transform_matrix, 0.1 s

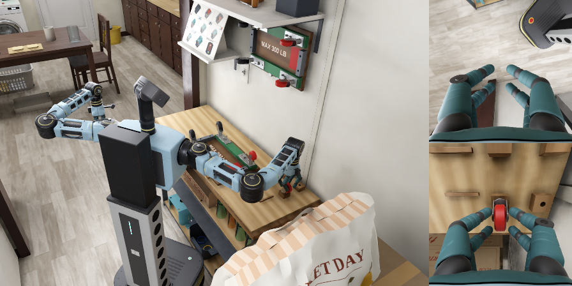R 273 -591 89, -1 0 -100, 81 -59 0, 26, tips 18 -21 131, 19 21 131, -19 22 131, -19 -22 131. L 231 448 165, 0 0 -100, -75 -66 0, 19, tips 18 17 131, 19 -18 131, -19 -18 131, -19 17 131. Base. Camera -942 -756 1129, 75 34 -57, 41 -91 1
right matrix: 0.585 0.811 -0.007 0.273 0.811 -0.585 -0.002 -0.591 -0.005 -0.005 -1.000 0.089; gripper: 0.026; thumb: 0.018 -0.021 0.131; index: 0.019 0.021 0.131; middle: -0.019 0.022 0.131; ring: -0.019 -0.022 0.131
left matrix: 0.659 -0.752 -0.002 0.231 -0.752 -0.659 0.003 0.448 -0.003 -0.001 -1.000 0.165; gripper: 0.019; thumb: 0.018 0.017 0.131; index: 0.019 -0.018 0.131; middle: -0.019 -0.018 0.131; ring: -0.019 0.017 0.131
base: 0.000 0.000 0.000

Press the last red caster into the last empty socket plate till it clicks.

right matrix: 0.585 0.811 -0.003 0.273 0.811 -0.585 -0.002 -0.591 -0.003 -0.001 -1.000 0.084; gripper: 0.018; thumb: 0.018 -0.016 0.131; index: 0.019 0.017 0.131; middle: -0.019 0.018 0.131; ring: -0.019 -0.018 0.131
left matrix: 0.659 -0.752 -0.002 0.231 -0.752 -0.659 0.002 0.448 -0.003 0.000 -1.000 0.165; gripper: 0.018
